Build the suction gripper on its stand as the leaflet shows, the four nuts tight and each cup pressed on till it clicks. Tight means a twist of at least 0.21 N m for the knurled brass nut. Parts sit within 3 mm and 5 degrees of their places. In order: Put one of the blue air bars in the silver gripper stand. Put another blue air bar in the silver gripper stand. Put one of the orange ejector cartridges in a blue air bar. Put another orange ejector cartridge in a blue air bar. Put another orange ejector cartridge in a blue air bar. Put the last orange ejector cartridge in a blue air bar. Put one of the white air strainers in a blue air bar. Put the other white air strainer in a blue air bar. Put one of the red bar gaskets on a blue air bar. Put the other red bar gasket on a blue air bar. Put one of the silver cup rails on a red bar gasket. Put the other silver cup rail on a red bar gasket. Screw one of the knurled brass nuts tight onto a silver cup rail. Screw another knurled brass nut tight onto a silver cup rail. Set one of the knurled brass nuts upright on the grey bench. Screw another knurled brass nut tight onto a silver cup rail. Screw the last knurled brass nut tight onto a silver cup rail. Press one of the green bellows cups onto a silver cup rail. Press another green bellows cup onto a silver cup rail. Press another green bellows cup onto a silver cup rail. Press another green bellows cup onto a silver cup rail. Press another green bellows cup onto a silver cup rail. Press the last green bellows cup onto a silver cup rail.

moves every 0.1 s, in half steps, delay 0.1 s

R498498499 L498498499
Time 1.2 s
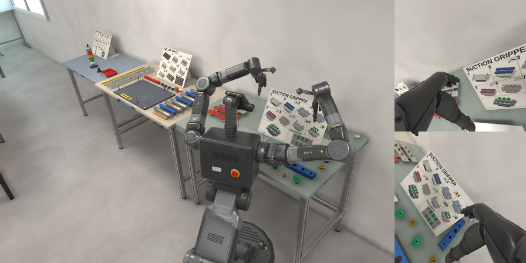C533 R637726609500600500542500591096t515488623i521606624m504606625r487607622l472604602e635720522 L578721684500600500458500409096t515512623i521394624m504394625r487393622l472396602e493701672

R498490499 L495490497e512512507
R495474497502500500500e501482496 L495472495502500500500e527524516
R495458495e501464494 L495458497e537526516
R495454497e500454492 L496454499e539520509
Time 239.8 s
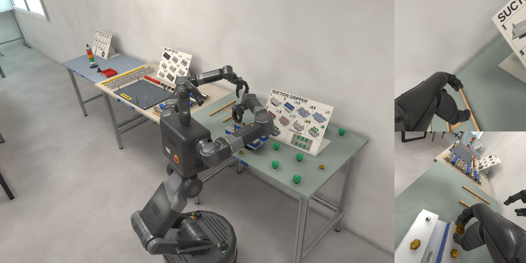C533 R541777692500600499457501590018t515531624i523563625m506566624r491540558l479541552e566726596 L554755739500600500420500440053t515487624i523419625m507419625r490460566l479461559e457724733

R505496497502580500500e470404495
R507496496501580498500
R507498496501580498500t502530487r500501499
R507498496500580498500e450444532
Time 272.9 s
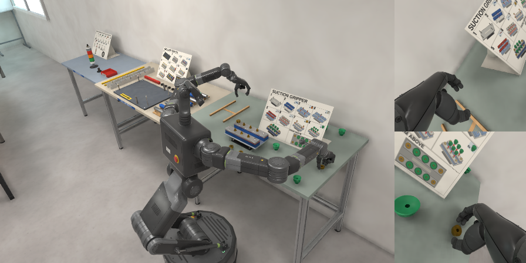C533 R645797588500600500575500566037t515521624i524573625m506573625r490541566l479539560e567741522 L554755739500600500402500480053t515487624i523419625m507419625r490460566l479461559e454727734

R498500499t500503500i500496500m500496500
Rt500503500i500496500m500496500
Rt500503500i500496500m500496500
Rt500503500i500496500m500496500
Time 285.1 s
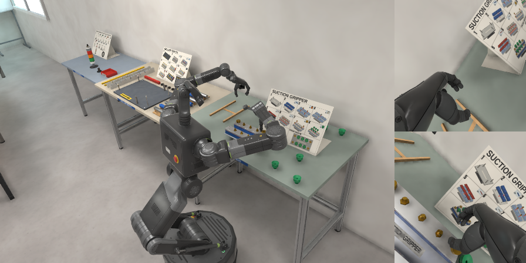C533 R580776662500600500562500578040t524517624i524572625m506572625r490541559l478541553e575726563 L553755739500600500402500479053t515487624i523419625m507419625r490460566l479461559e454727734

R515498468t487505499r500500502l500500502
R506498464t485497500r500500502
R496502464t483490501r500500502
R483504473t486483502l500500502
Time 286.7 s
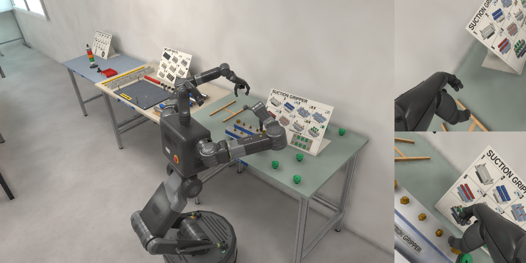C533 R580776662500600500562500578037t524521624i524573625m506573625r490540566l479539560e575726563 L553755739500600500402500479053t515487624i523419625m507419625r490460566l479461559e454727734

R510498471t489502500
R498498467t491496501
R489500470t492490502
R482500478t495486503
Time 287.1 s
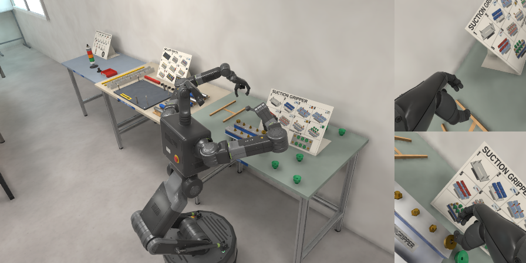C533 R583776658500600500563500578021t515536621i524573625m506573625r490540566l479539560e575727559 L554755739500600500402500480053t515487624i523419625m507419625r490460566l479461559e454727734

R476502487t499482503
R475502498t502483503
R475500508t506486502
R481498517t508492501e499494523
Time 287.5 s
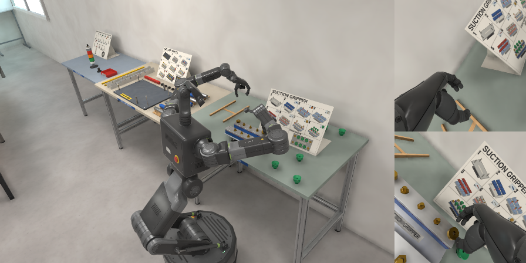C533 R580777655500600500562500578036t507522624i524573625m506573625r490540566l479539560e575727557 L554754739500600500402500480053t515487624i523419625m507419625r490460566l479461559e454727734

R489498521t509497500e499492523
R501498520t506501500
R509498519t505505500
R516498515t502507500
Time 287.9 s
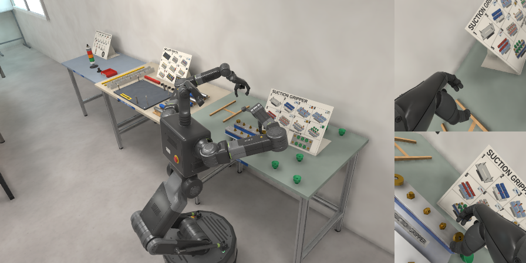C533 R577777659500600500562500578046t516511625i524573625m506573625r490540566l479539560e575726561 L554755739500600500402500479053t515487624i523419625m507419625r490460566l479461559e454727734

R521498509t500511500
R525498500t497513499
R526498490t494515499
R522498478t492512499
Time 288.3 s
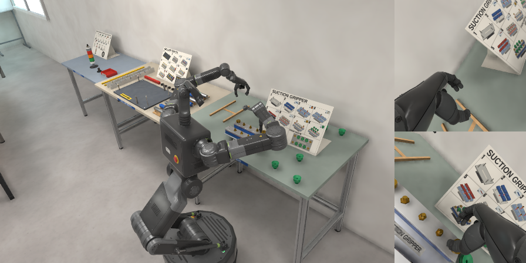C533 R580777662500600500562500578043t524514625i524573625m506573625r490540566l479539560e575726563 L553754739500600500402500479053t515487624i523419625m507419625r490460566l479461559e454727734

R515498470t490513499
R511500467t486512499
R504500466t482509499
R499500469t479505499
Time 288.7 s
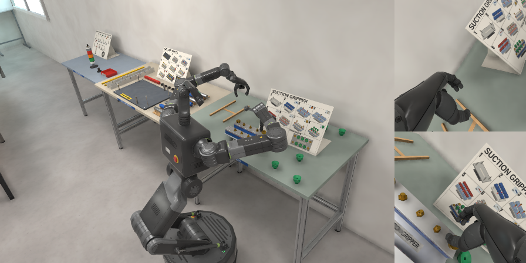C533 R581776659500600501562500578034t532523624i524573625m506573625r490540566l479539560e575727560 L553755739500600500402500479053t515487624i523419625m507419625r490460566l479461559e455727734

R498500474t476500500
R501500479t474495500
Rt472491500
Rt470491499
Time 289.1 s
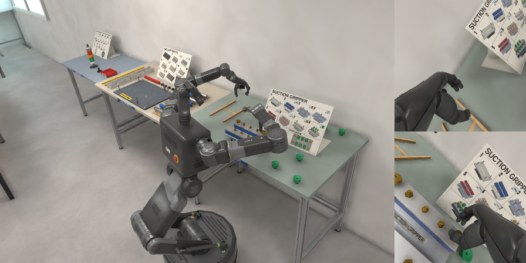C533 R578777657500600501562500578027t529531623i524573625m506573625r490540566l479539560e575727557 L553755739500600500402500479053t515487624i523419625m507419625r490460566l479461559e455727734

Rt471496498
Rt482504497
R498498500t506500501
R488494503t515500502
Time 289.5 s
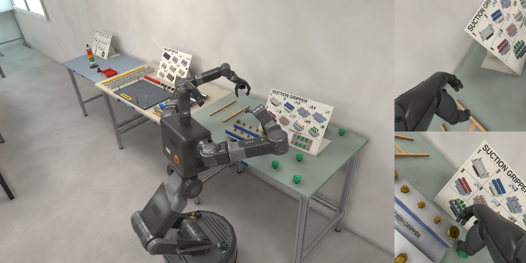C533 R580777654500600500563500578037t498521622i524573625m506573625r490540566l479539560e575727556 L555755738500600500402500480053t515487624i523419625m507419625r490460566l479461559e455727734

R484492504t517500502
R487496505t510500501
R488498511t509502501
R491498514t508503500e499492515
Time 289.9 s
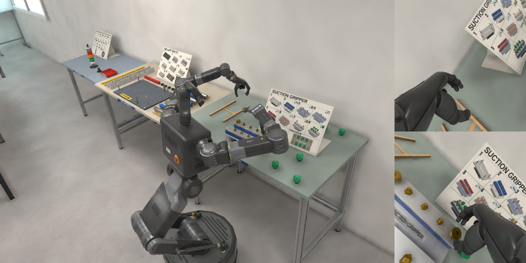C533 R578776655500600500562500578040t510518624i524573625m506573625r490540566l479539560e575726557 L554754739500600500402500480053t515487624i523419625m507419625r490460566l479461559e454727734

R495498515t507505500
R499498513t506507500
R501496512t504509499
R502496508t501510499
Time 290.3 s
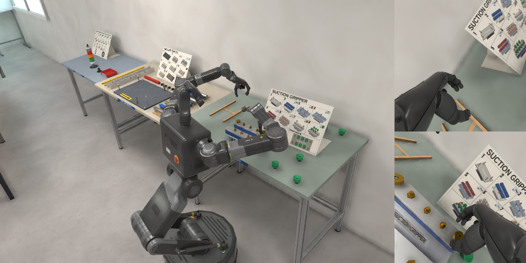C533 R577777658500600500562500578042t517515625i524573625m506573625r490540566l479539560e575725560 L554755739500600500402500480053t515487624i523419625m507419625r490460566l479461559e454727734

R503498503t499510499
Rt498509499
Rt497508499
Rt496507499
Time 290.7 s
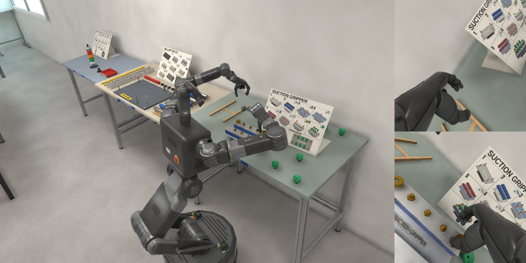C533 R577777660500600500562500578037t520520625i524573625m506573625r490540566l479539560e575725562 L554755739500600500402500479053t515487624i523419625m507419625r490460566l479461559e454727734

Rt494506499
hold
Rt493505499
R505496497t493505499
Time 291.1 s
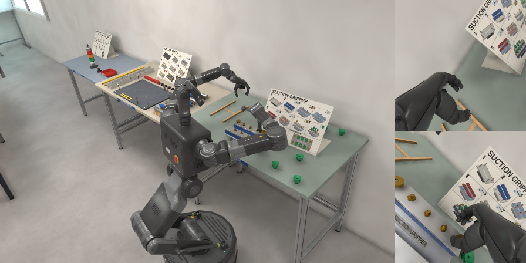C533 R577777660500600500562500578036t519522624i524573625m506573625r490540566l479539560e575725562 L554755739500600500402500480053t515487624i523419625m507419625r490460566l479461559e454727734

R508496500t492505499
R514496505t492504499
R518498506t491505499
R522498505
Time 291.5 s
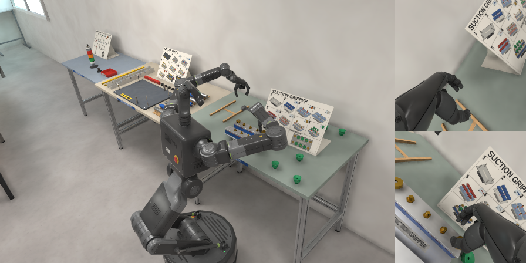C533 R577776661500600500562500578037t518521625i524573625m506573625r490540566l479539560e575725562 L553755739500600500402500480053t515487624i523419625m507419625r490460566l479461559e455727734

R525498500t490505498
R523498494t488505498
R520498489
R513500487t490496500
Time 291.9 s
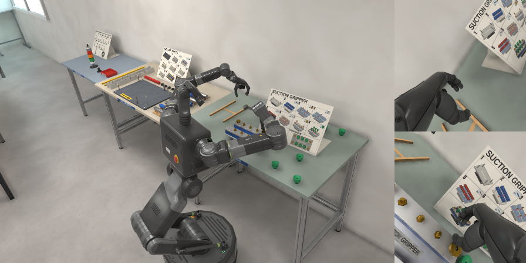C533 R581776662500600500563500578028t514530623i524573625m506573625r490540566l479539560e575726563 L554755739500600500402500479053t515487624i523419625m507419625r490460566l479461559e455727734

R507500488t494493500
R502500491t497491501
Rt499489501
Rt501488502
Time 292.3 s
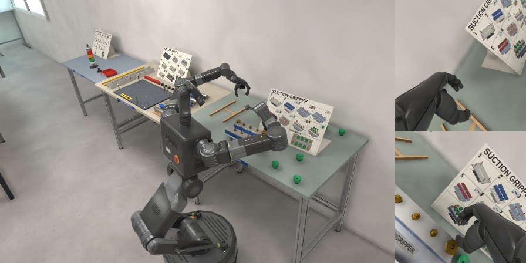C533 R583776661500600500562500578029t508529622i524573625m506573625r490540566l479539560e575726562 L554755739500600500402500480053t515487624i523419625m507419625r490460566l479461559e454727734

Rt503487502
Rt504486502
Rt505486502
R498502490t506484502
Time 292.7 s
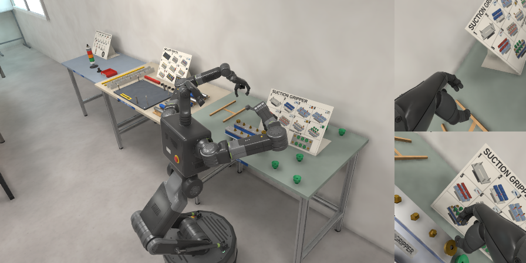C533 R583776661501600500562499578031t509527623i524573625m506573625r490540566l479539560e575726562 L554755739500600500402500480053t515487624i523419625m507419625r490460566l479461559e454727734

R498502484t507483502
R497502478t507482502
R492502475t507481502
R486502477t507481502
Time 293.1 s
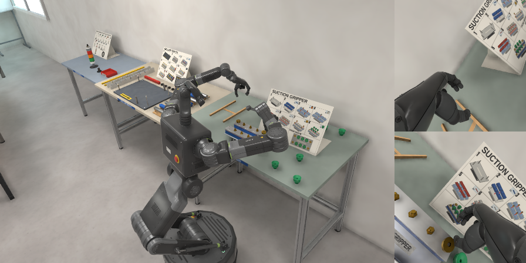C533 R584776659501600500562499578032t512526623i524573625m506573625r490540566l479539560e575726560 L554755739500600500402500480053t515487624i523419625m507419625r490460566l479461559e454727734

R483502479t508481502
R482502486t510486501
R488500493t508495500
R493500496t500507500
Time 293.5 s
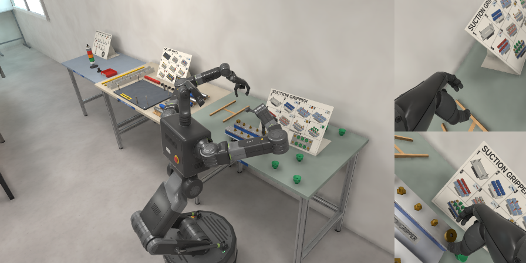C533 R582776655500600500562500578051t519507625i524573625m506573625r490540566l479539560e575727557 L554754739500600500402500480053t515487624i523419625m507419625r490460566l479461559e454727734

Rt496513499
R499498496t495513499
Rt496511499
Rt497511499
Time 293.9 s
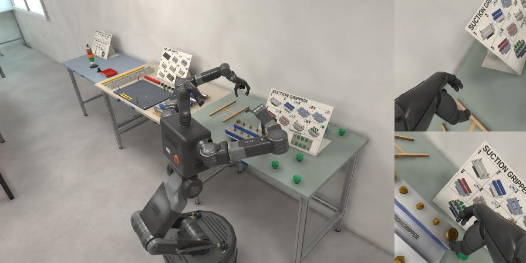C533 R581777655500600500562500578044t516514625i524573625m506573625r490540566l479539560e575727557 L554755739500600500402500480053t515487624i523419625m507419625r490460566l479461559e454727734

Rt498511499
Rt499511499
Rt500511499
Rt502510499
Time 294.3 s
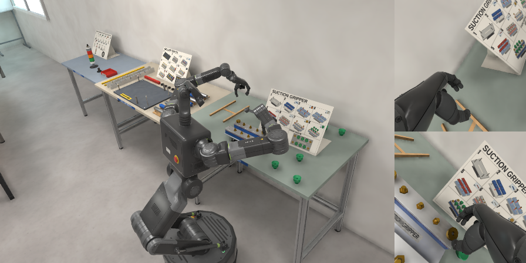C533 R581777655500600500562500578040t513518625i524573625m506573625r490540566l479539560e575727556 L554754739500600500402500480053t515487624i523419625m507419625r490460566l479461559e454727734

Rt503510498
hold
Rt504509498
Rt504509499
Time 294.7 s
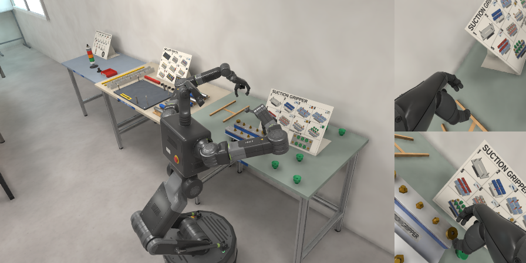C533 R581777655500600500562500578037t512521624i524573625m506573625r490540566l479539560e575727556 L554754739500600500402500480053t515487624i523419625m507419625r490460566l479461559e455727734

Rt505508499
hold
R494496501t506508499
R488498501
R482498504t507508499
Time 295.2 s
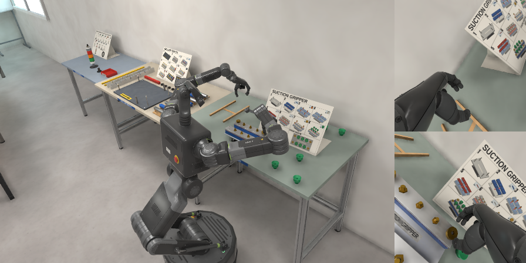C533 R581777654500600500562500578037t513521624i524573625m506573625r490540566l479539560e575727556 L554754739500600500402500480053t515487624i523419625m507419625r490460566l479461559e455727734

R478498509
R479498515t509506500
R485498522e499492523
R491498525t510508499
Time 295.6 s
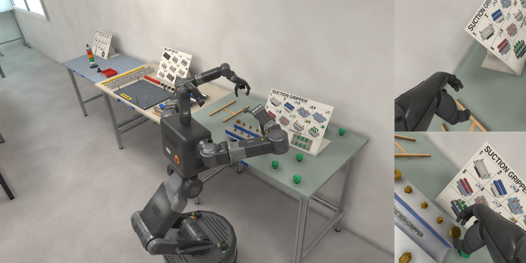C533 R578777655500600500562500578038t512520624i524573625m506573625r490540566l479539560e575727557 L554754738500600500402500480053t515487624i523419625m507419625r490460566l479461559e455727734

R498498525t507511499
R507498521
R514496515t499509499
R518496508t496505499
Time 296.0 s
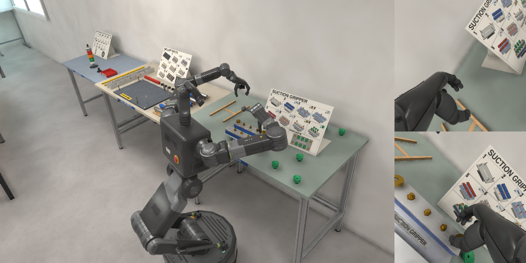C533 R577777660500600500562500578034t523524624i524573625m506573625r490540566l479539560e575726562 L554755739500600500402500479053t515487624i523419625m507419625r490460566l479461559e454727734

R517498504t494501499
R518498498t493499500
R519498491t491497500
R515500484t491495500
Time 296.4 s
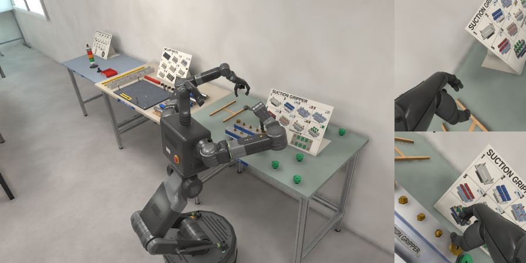C533 R581777662500600500562500578029t522529623i524573625m506573625r490540566l479539560e575726563 L554755739500600500402500479053t515487624i523419625m507419625r490460566l479461559e454727734

R509500477t490493501
R504500472t491490501
R497502470t493486502
R490502474t496484502
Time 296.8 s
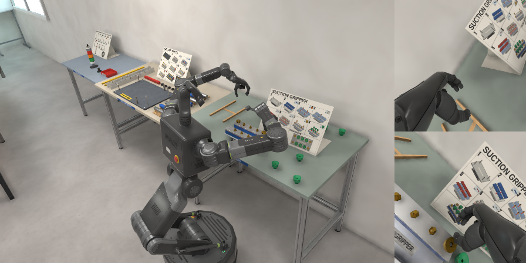C533 R584776659500600500563499578026t514532622i524573625m506573625r490540566l479539560e575727560 L554755739500600500402500480053t515487624i523419625m507419625r490460566l479461559e454727734

R485502481t500484502
R485500489t503488501
R490498494t505497501
Rt504504500
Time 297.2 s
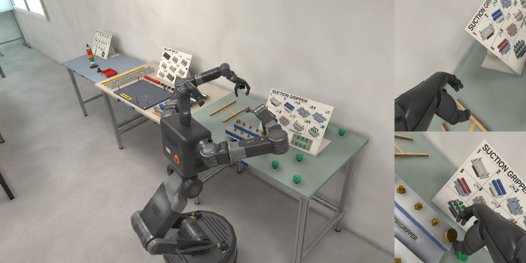C533 R582777655500600500562500578042t510515624i524573625m506573625r490540566l479539560e575727557 L554754739500600500402500480053t515487624i523419625m507419625r490460566l479461559e454727734

Rt504506500
Rt504507499
Rt504508499
hold
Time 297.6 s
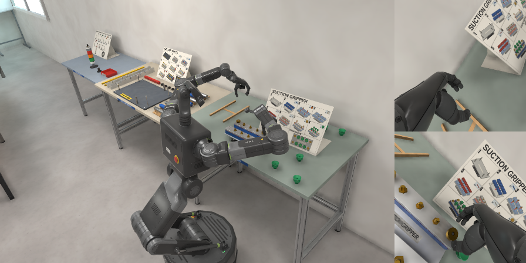C533 R581777655500600500562500578042t513516624i524573625m506573625r490540566l479539560e575727556 L554755739500600500402500480053t515487624i523419625m507419625r490460566l479461559e454727734

R494498501t504509500
R486496501t504509500
R479496505t505509499
R479496513t506509499
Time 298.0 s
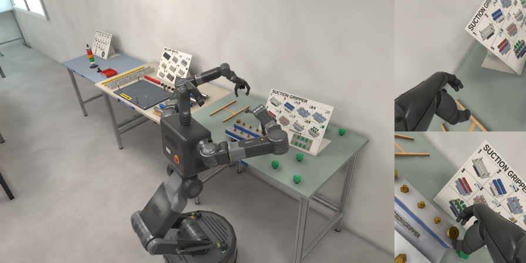C533 R580777655500600500562500578039t512519624i524573625m506573625r490540566l479539560e575727556 L554754739500600500402500480053t515487624i523419625m507419625r490460566l479461559e454727734

R482498521e499492523
R490498525t508510499
R500496527t506512499
R512498526
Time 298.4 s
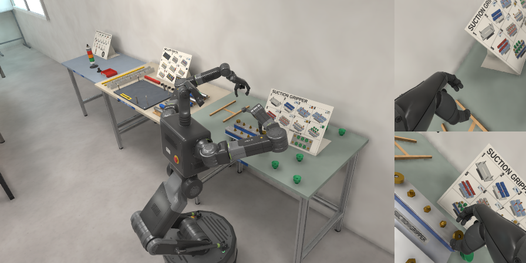C533 R577777658500600500562500578041t518517625i524573625m506573625r490540566l479539560e575726560 L554754739500600500402500480053t515487624i523419625m507419625r490460566l479461559e455727734

R521498518t500512498
R526498506t496509498
R523498494t494505499
R519498485t493501500
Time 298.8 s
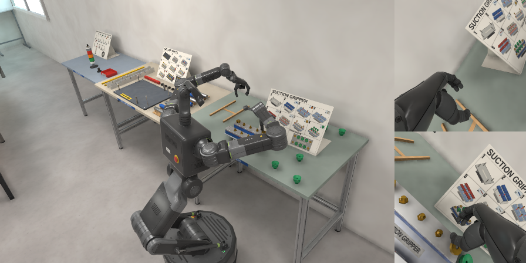C533 R581777662500600500562500578028t522529623i524573625m506573625r490540566l479539560e575726563 L554755739500600500402500479053t515487624i523419625m507419625r490460566l479461559e454727734

R511498477t492497501
R505500470t492493501
R495500468t492489502
R485502471t494485502
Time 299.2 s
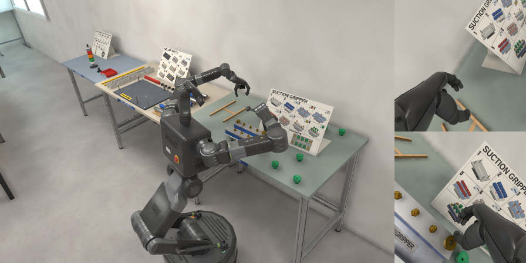C533 R583777658500600500563499578022t515535622i524573625m506573625r490540566l479539560e575727560 L554755739500600500402500479053t515487624i523419625m507419625r490460566l479461559e454727734

R478502478t497482503
R473502490t502481502
R474500502t505486502
R478500511t506492501
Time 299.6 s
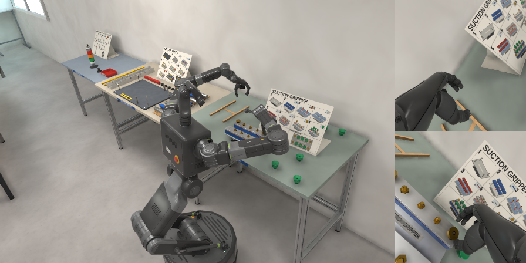C533 R580777655500600500562500578040t510518624i524573625m506573625r490540566l479539560e575727556 L554754739500600500402500480053t515487624i523419625m507419625r490460566l479461559e454727734

R488500517t504502500e499492521
R494500520t502506500
R503496520t501508499
R510498518t502510499
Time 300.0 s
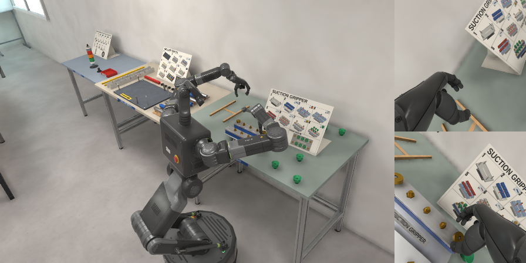C533 R577777659500600500562500578046t514512625i524573625m506573625r490540566l479539560e575726560 L554754739500600500402500480053t515487624i523419625m507419625r490460566l479461559e454727734

R520496516t501513499
R527496508t499516499
R529496499t496518498
R528496487t492520498
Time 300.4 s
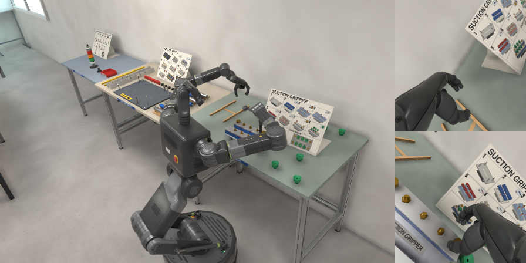C533 R579777662500600500562501578047t523510625i524573625m506573625r490540566l479539560e575726563 L553755739500600500402500479053t515487624i523419625m507419625r490460566l479461559e454727734

R525498477t491521497
R520498471t489522497
R524496472500478498500t485521497
R530496478500444498500t482519497
